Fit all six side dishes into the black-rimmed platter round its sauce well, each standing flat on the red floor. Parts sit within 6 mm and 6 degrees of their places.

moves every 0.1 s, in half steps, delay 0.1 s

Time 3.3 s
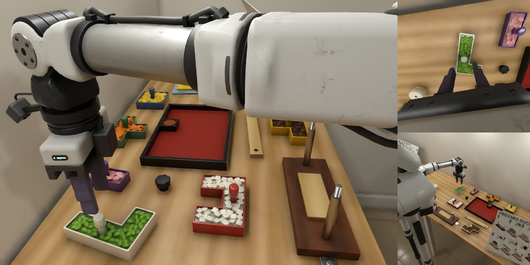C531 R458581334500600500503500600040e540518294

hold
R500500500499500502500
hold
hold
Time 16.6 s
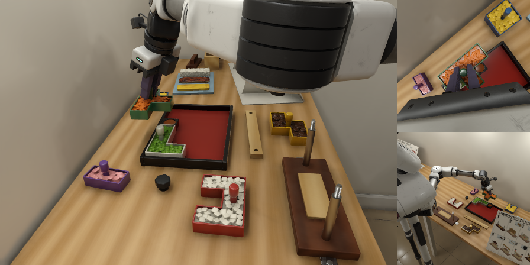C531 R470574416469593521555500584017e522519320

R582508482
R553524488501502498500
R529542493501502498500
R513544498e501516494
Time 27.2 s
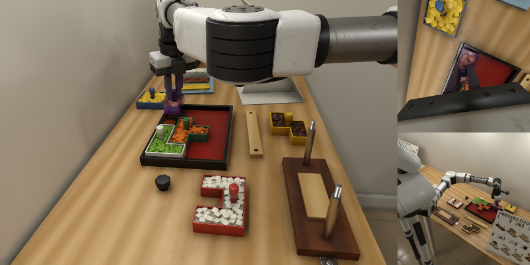C531 R480586441493599512589500547017e514527348

R500510500
R500510500
R500510500
R500510500
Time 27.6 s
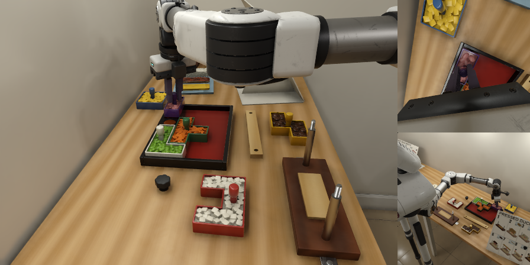C531 R480589441493599512589500547017e514528348

R500510500
R500510500
R500510500
R499510502
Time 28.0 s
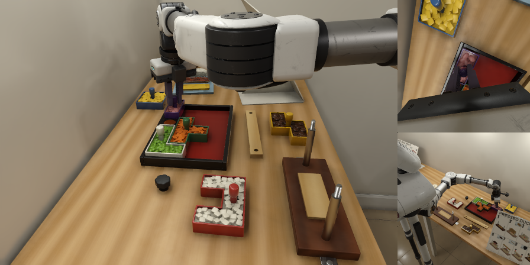C531 R480591441493599512589500547017e514529348

R497510501
R497510501
R500508500
hold
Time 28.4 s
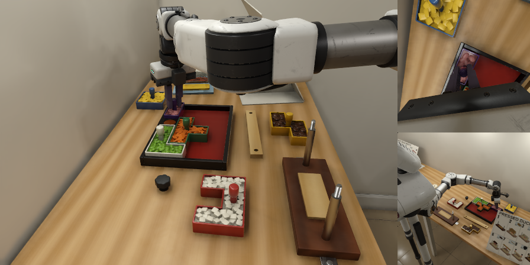C531 R480593441493599512589500546017e514530349

hold
hold
R498500499500500500523
hold
R500500500
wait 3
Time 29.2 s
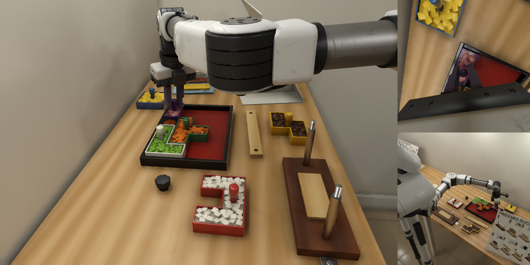C531 R480593441493599512589500547029e514531349

hold
hold
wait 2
R500484500e498484499
R500466500
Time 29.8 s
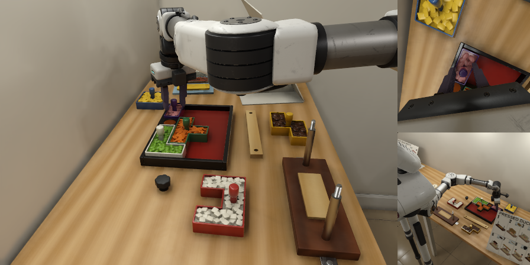C531 R480593441493599512589500547040e514531349

R497444505500498500500
R490436513502492501500
R478452531503482502500
R464476551505472503500e498486552
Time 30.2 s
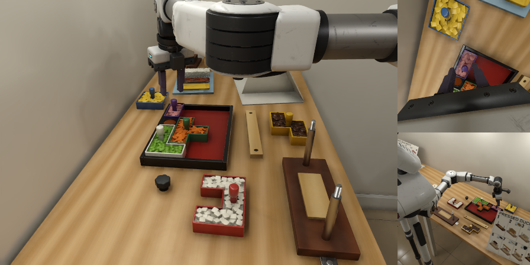C531 R478582443492599513586500550040e514525350

R449492574507460504500e500494576
R439498587509450508500e504498594
R443506585509452508500e508500599
R450508573507458508500
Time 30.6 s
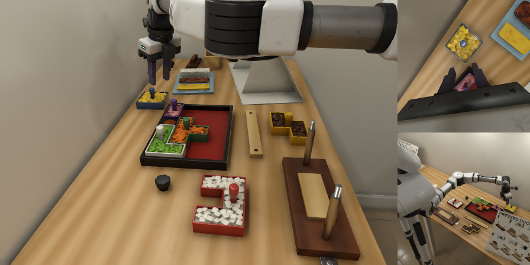C531 R467580458484598514567500574040e514524365

R462512550503470506500
R476514530502482504500
R488512514
R495504504501498503500
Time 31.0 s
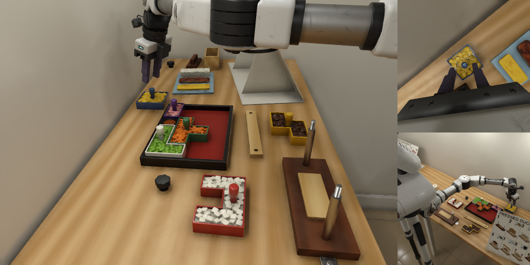C531 R461583468479597513552500585040e516525380

hold
hold
R499512502e500496504
R496526502
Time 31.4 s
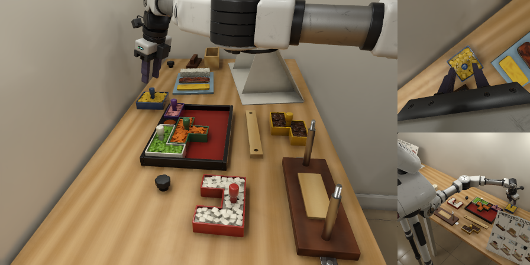C531 R460583468478597513552500586040e516525381

R499544502
R500556500
R500546500
R500532500
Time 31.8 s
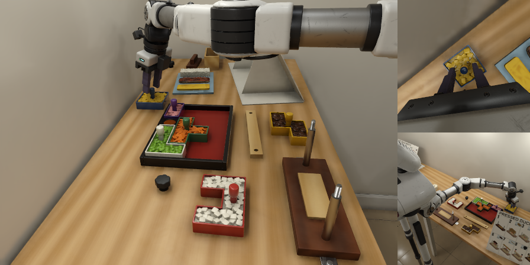C531 R460592468478597513552500585040e517529382

R500514500
R500506500
hold
hold
R500498500500500500460
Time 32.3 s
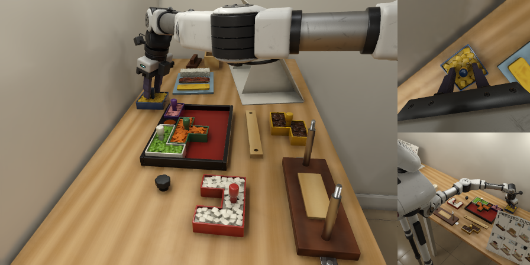C531 R460595468478597513552500585040e517531382

hold
hold
hold
hold
hold
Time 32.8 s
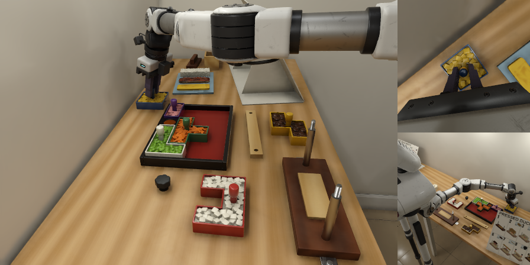C531 R460595468478597513552500585018e517531382

R500498500
R500484500
R500462500
R500428496e496462491
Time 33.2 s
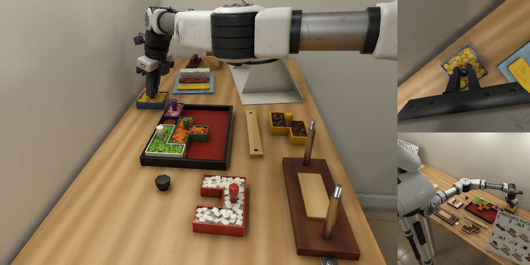C531 R460594468478597513552500585017e517531382

R505406491e496448486
R515414474e493450459
R526440450
R538468425
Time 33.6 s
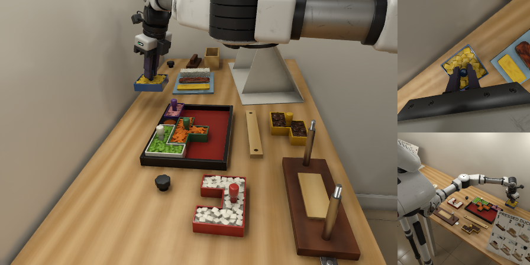C531 R462578466478597513552500585017e516522378

R550488404
R557498392e497492372
R560500387e508488369
R562502386e517490374
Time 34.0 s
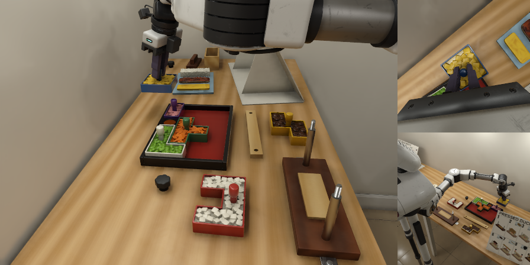C531 R471574447477596513552500585017e514518354

R562502386e525492379
R561500385e534494379
R561500385e543498380
R561500385e552498385
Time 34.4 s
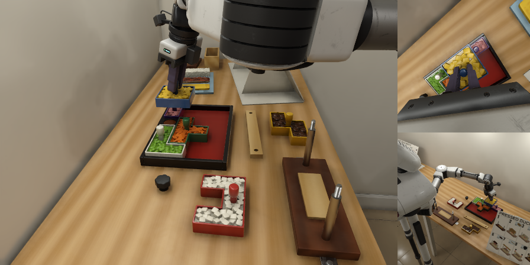C531 R484574423477596513552500585017e519516328

R561502389e559500393
R552500405e559500405
R541504424500502500500e551502430
R526522450e535510455
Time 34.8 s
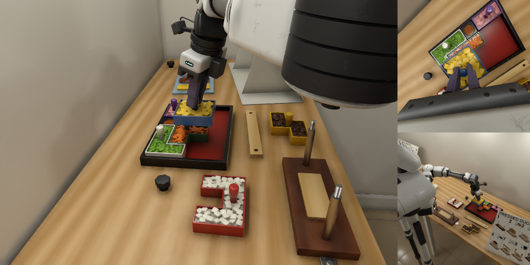C531 R496574401478597513552500585017e531516305

R514540471e519518474
R506544490
R504536498
R500522500
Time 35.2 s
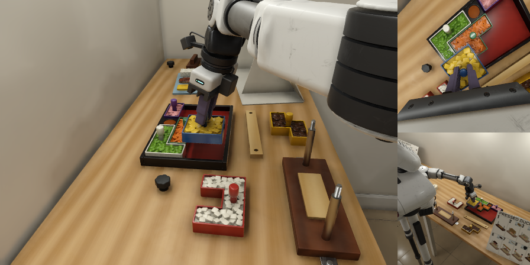C531 R500581394478597514553500585017e536519298

R500510500
hold
hold
hold
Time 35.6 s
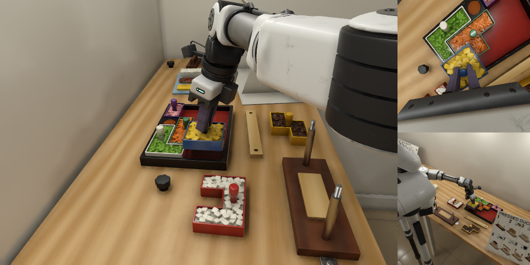C531 R500584394478597513553500585017e535521298

R500502500
R498504499
R498508499
R498510499
R500510500
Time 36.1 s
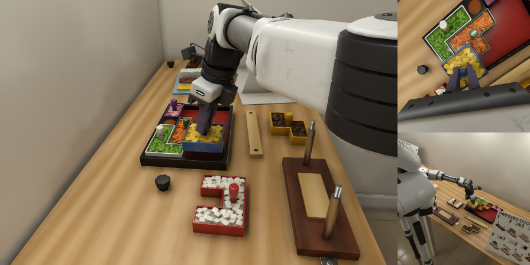C531 R500586393478597513553500585017e535522298

R500508500
R500508500
R500510500
R500510500
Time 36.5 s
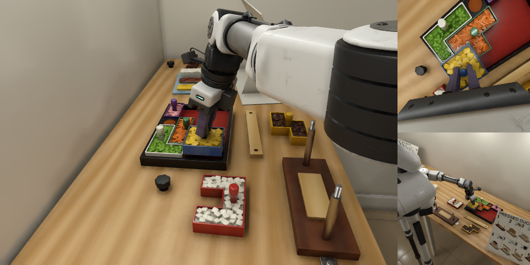C531 R500588393478597513553500585017e535523298

R500510500
R501510498
R501510498
R500510500
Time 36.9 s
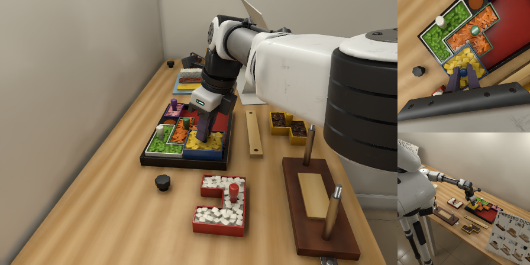C531 R500590393478597513553500585017e535525298

R500508500
R500508500
R501510498
R501508498
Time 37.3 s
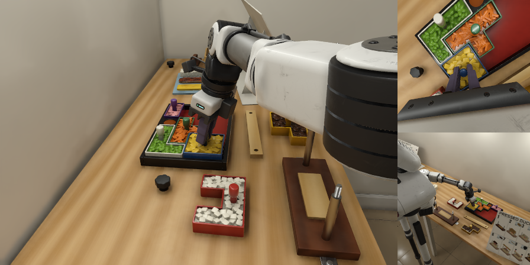C531 R500592393478597513553500585017e535526298

hold
R500500500
hold
hold
R500500500500500500523
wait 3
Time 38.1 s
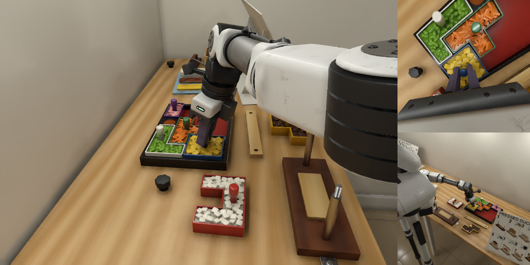C531 R500593393478597513553500585019e535527298

hold
hold
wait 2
R500486500
R500468500
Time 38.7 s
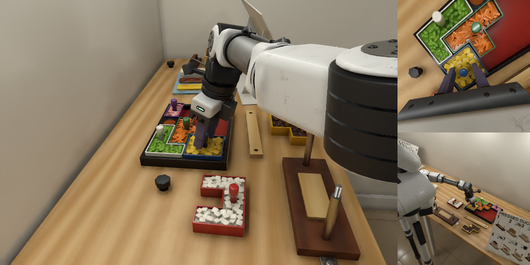C531 R500593393478597513553500585040e535527298

R501448494501502498500e506464497
R504438484499508497500
R511452465496516495500
R518476444493526492500
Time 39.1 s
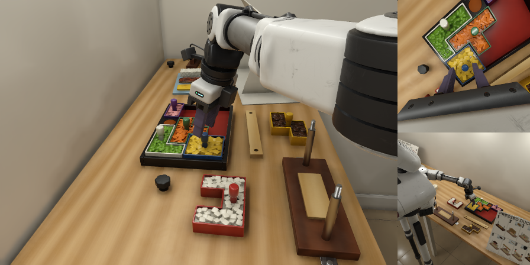C531 R500583392479597514555500584040e537521297

R521494418490538490500
R528500398488546489500
R531502389485550487500e574486443
R532502387484550488500
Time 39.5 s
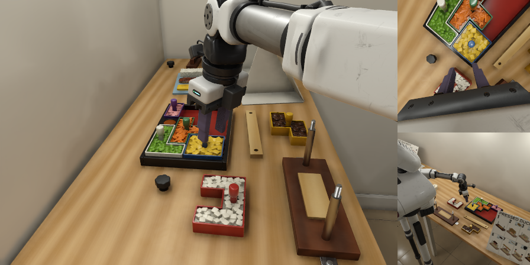C531 R505580376489599512574500567040e548519286

R528506398484546491500
R524510417486538492500
R516516443489526496500
R508518465492516498500
